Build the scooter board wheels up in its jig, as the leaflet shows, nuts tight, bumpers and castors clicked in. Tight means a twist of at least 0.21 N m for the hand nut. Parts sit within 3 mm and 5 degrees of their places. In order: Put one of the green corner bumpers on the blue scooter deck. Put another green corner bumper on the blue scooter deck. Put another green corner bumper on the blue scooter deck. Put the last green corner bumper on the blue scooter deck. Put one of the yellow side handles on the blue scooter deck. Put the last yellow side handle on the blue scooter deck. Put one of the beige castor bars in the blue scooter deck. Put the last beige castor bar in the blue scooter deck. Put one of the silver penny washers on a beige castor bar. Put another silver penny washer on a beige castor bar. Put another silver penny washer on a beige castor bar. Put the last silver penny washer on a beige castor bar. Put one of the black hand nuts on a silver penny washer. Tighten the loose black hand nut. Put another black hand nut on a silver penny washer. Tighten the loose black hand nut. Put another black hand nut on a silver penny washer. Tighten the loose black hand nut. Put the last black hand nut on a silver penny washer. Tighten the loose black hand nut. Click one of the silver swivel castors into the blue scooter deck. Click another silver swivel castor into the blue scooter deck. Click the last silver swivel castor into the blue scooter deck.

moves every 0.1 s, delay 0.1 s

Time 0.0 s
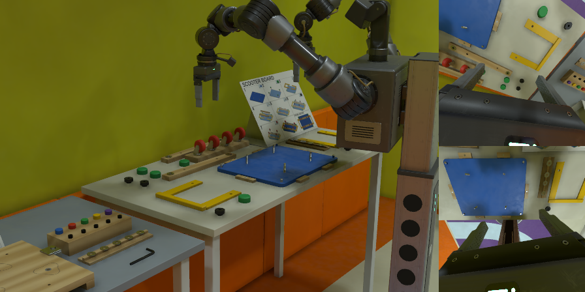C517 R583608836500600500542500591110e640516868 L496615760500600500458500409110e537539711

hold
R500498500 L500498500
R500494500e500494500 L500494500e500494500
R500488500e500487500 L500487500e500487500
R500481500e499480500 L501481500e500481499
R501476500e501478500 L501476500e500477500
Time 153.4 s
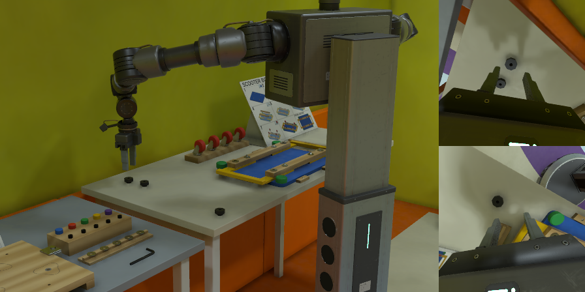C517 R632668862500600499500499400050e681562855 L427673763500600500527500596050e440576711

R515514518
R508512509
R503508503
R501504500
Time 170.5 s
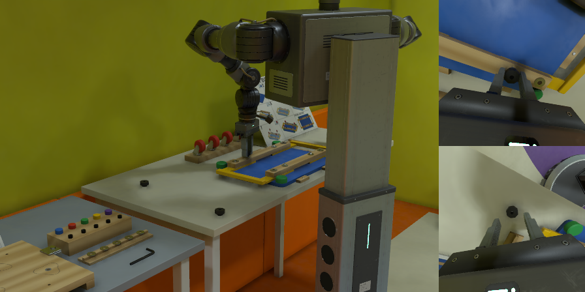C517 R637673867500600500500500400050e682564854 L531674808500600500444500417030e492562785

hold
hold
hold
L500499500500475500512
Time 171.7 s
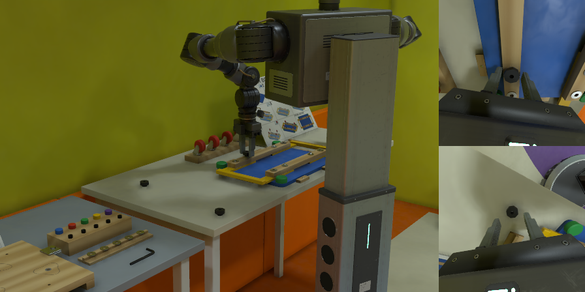C517 R637673867500600500500500400050e682564854 L531674808500600500571500430042e487572781

L500500500500435500500
L500500500500435500500
L500500499500435500500e499507498
L500500500500435500500e500501500
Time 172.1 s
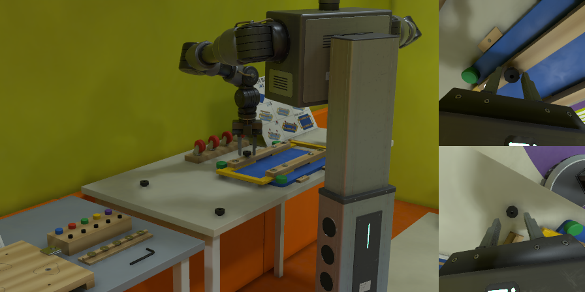C517 R636673867500600500500500400050e682565854 L530674808500600500597500524042e484580777

L501500500500436500500e502498502
L501500500499435500500e501501500
L500500499499435500500e501498501
L500500499500435500500e501502500
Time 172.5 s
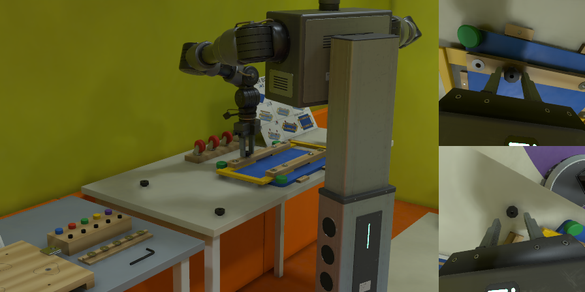C517 R637673867500600500500500400050e682564854 L531674808500600500543500590042e485580778

L500500500500435500500e501498501
L500500500500434500500
L500500500500434500500e501498501
L500500499500435500500
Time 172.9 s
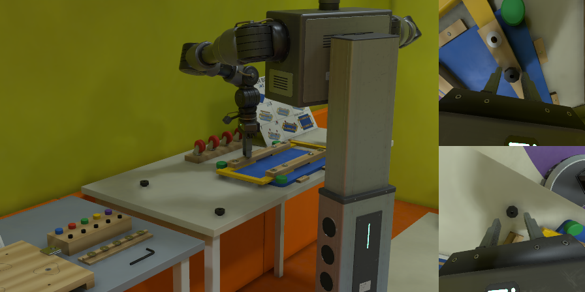C517 R637673867500600500500500400050e682564854 L531675807500600500456500590042e485580778

L499499500500434500500e501497502
L500500500499434500500e500501500
L499500500500435500500e502498502
L500500500500435500500e500502499
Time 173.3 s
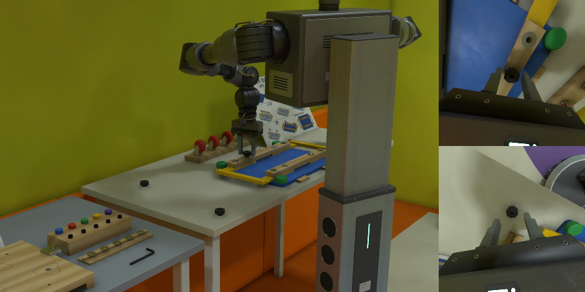C517 R636673867500600500500500400050e682565854 L531674808500600500405500532042e485580778

L500500500500439500500
L500500499500460500500
L499500499500483500500
hold
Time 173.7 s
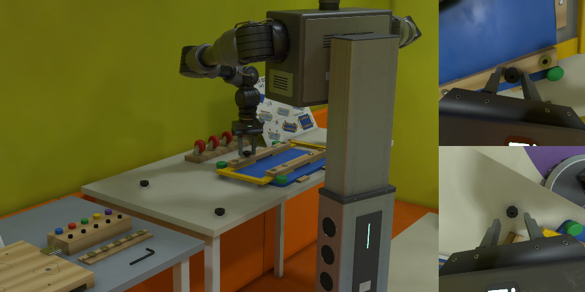C517 R637673867500600500500500400050e682564854 L531674808500600500407500464042e484582777

L500500500
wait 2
L500500500500525500481
L500500500500550500500e502488505
L500500500500563500500
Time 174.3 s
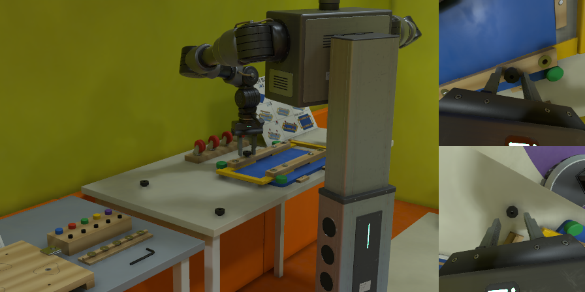C517 R636673867500600500500500400050e682564854 L531674808500600500401500485037e485580778

L500500500500565500500e504482507
L500499500500566500500
L501500500500565500500
L501500500500565500490e505482506
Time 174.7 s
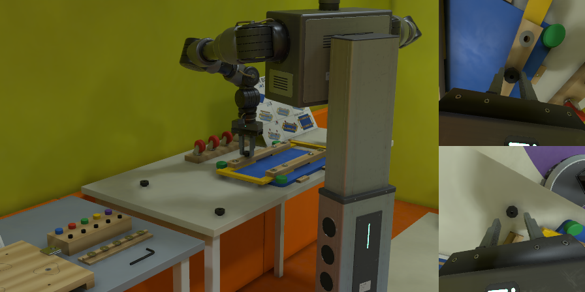C517 R637673867500600500500500400050e682564854 L530675808500600500426500567031e486574780

L501500500500566500500
L501500500500565500500
L501500500500565500500e508483506
L501500500500565500500e504490503
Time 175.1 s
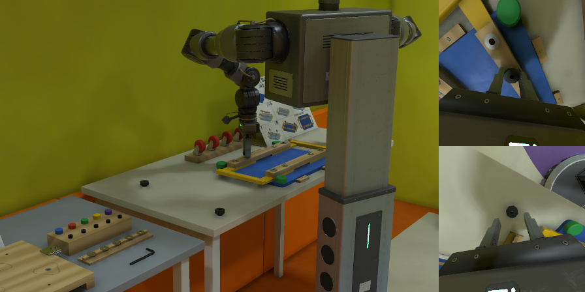C517 R636673867500600500500500400050e682565854 L530675808500600500505500600031e489567783

L501500499500566500500
L501500499500566500500e500499500
L501500499500566500500e497503498
L501500499500566500500
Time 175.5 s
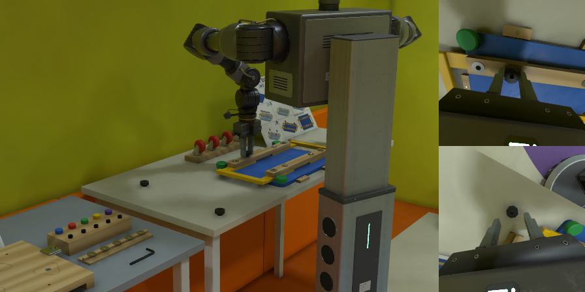C517 R636673867500600500500500400050e682564854 L531675808500600500581500558031e490566783

L501500499500566500500e500500500
L500500499500565500500e500502500
L500500499500565500500e500501500
L500500499500566500500e500501500
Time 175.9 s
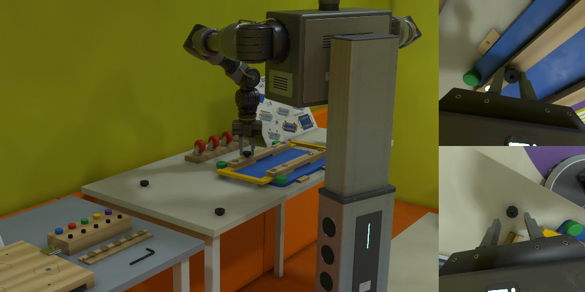C517 R637673867500600500500500400050e682564854 L531675808500600500596500473031e490566783

L500500499500566500500e500499500
L500500499500566500500e500501500
L500500499500566500500e500502500
L500500499500565500500e500501500
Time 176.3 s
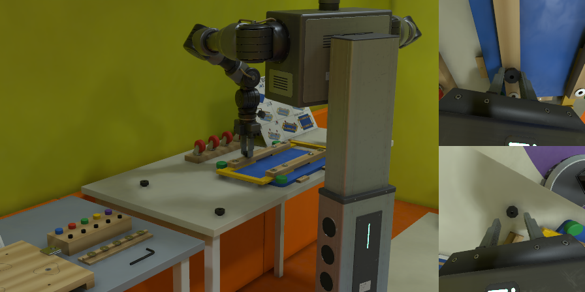C517 R637673867500600500500500400050e682565854 L531675808500600500538500407031e490566783

L500500499500565500500e500501500
L500500500500565500500
L500500500500562500500
L500500500500541500500
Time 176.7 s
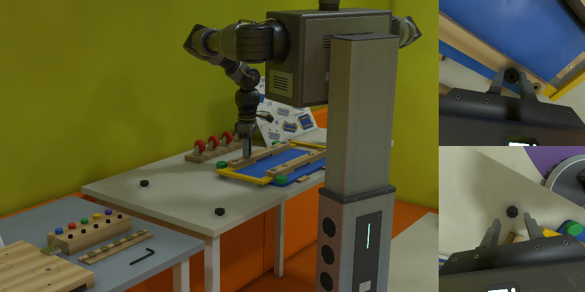C517 R636673867500600500500500400050e682565854 L531675808500600500452500412031e491564784

L500500500500517500500
hold
hold
hold
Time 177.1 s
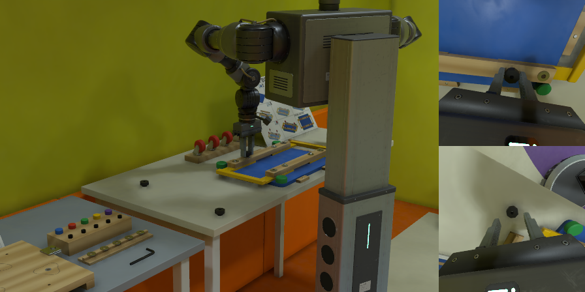C517 R636673867500600500500500400050e682565854 L531675808500600500431500427031e492563785

L500500500500475500511
L500500500500450500500
L500500500500436500500
L500500500500435500500
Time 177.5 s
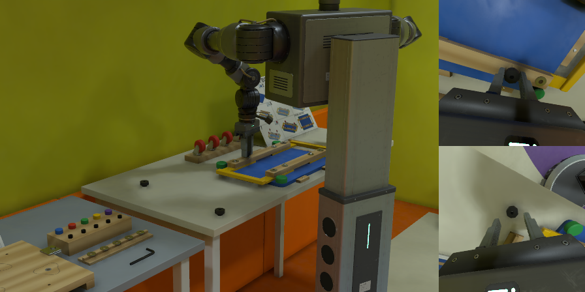C517 R637673867500600500500500400050e682565854 L531675808500600500468500405039e489567783

L500500499500434500500
L500500500500434500500
L500500500500435500500
L499500500500435501500
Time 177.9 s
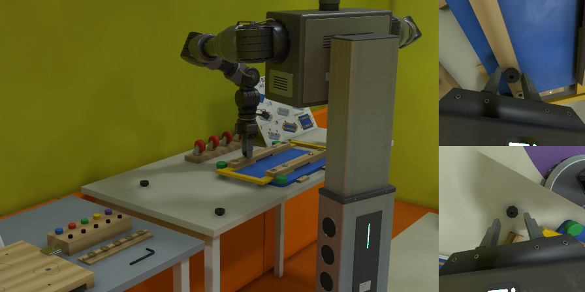C517 R637673867500600500500500400050e682565854 L531675808500600500545500410042e487573781

L500500499500436500500
L500500499500435500500
L500500500500434500500e499506498
L500500500500434500500
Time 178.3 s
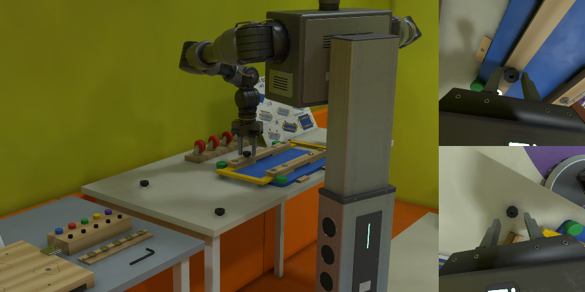C517 R637673867500600500500500400050e682565854 L531675808500600500599500489042e485580778

L501500500500435500500e501498501
L500500499499434500500
L500499500500435500500e502496502
L500500499500435500500
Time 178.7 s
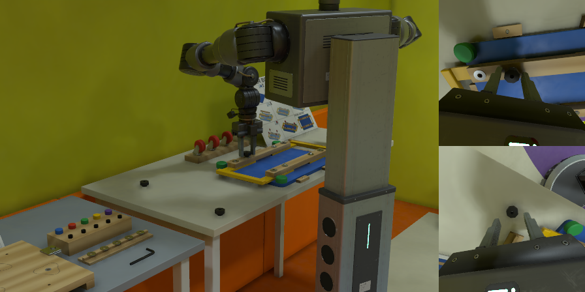C517 R637673867500600500500500400050e682565854 L531675808500600500570500571042e485581777

L499500500500435500500e502498502
L500501500499435500500e501499501
L500499501500435500500e501496502
L501499500500435500500e500500500
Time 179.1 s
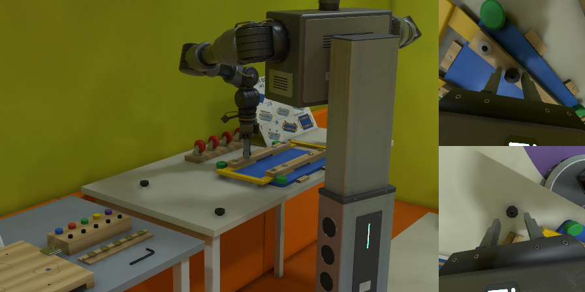C517 R636673867500600500500500400050e682565854 L531675808500600500488500599042e485580778

L500500499500435500500e500500500
L499500499500435500500e501502500
L499500500500434500500e500500500
L500500500500434500500
